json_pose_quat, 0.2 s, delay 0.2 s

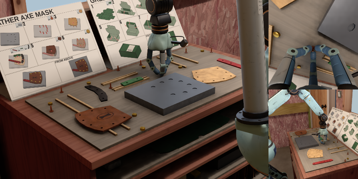R 511 -58 28, 0 0 -100, 3 100 0, 10, tips 0 -13 146, 12 7 146, -11 7 146. Base. Camera -636 973 630, 72 -57 -40, -63 -77 -4
{"arm": {"position": [0.511, -0.058, 0.028], "rotation": [0.000, -0.017, -1.000, 0.001], "gripper": 0.010, "thumb": [0.000, -0.013, 0.146], "index": [0.012, 0.007, 0.146], "middle": [-0.011, 0.007, 0.146]}, "base": [0.000, 0.000, 0.000]}

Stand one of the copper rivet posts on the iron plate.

{"arm": {"gripper": 0.000, "thumb": [0.000, -0.005, 0.147], "index": [0.006, 0.003, 0.147], "middle": [-0.005, 0.004, 0.147]}}
